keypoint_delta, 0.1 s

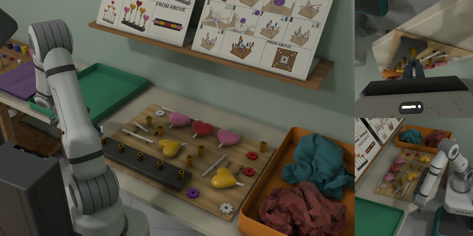R -268 823 1084, 74 67 -2, 3 0 100, 9. Base. Camera 1685, 1 57 82, 100 -2 0

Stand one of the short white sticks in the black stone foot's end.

R500500500500500485500500515
